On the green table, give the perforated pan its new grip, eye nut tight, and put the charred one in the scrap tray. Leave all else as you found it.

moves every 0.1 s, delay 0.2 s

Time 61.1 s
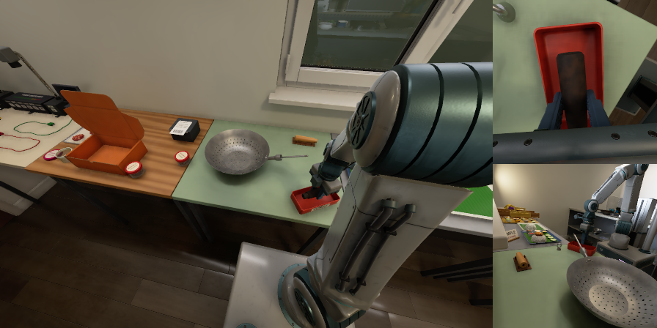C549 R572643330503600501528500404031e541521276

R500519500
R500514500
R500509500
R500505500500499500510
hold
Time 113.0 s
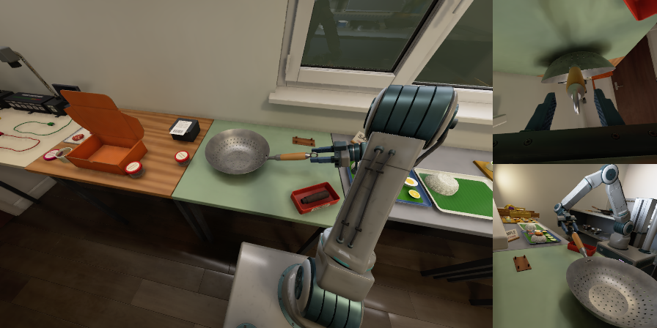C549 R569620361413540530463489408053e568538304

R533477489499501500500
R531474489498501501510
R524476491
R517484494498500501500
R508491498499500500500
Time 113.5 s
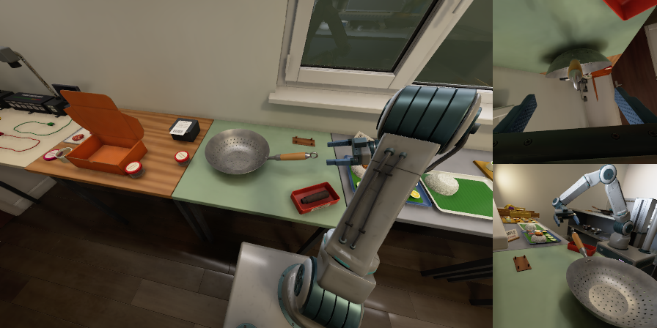C549 R582611357414541530462488408110e572536301

hold
R500500500
hold
hold
hold
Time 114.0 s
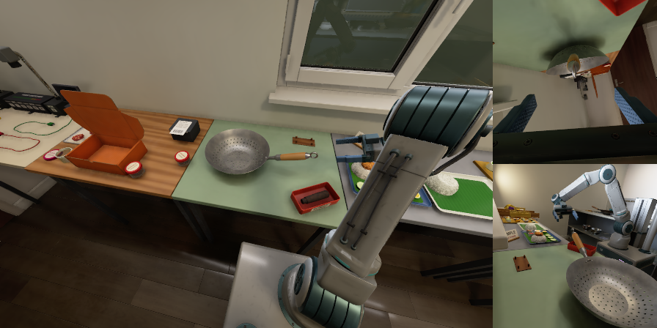C549 R587607355414541530462487408110e574536299

hold
hold
hold
hold
hold
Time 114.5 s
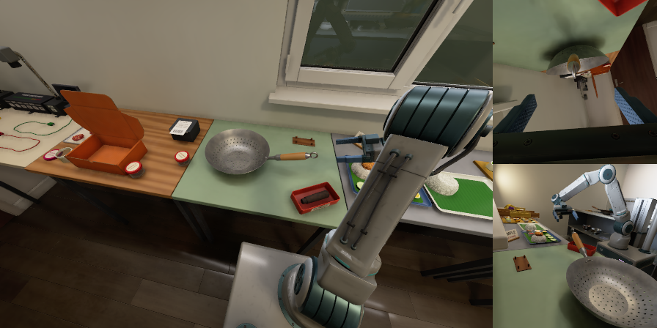C549 R587607355414541530462487408110e573536299

hold
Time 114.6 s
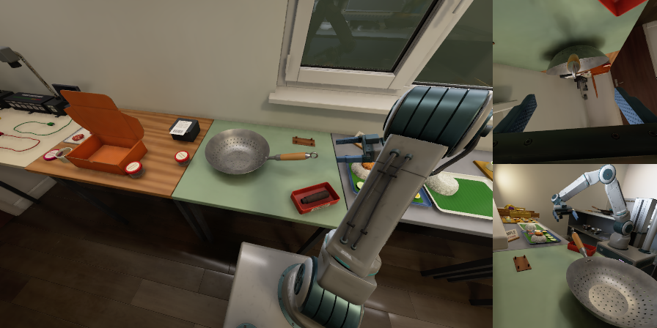C549 R587607355414541530462487408110e573536299

hold
hold
hold
hold
hold
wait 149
done
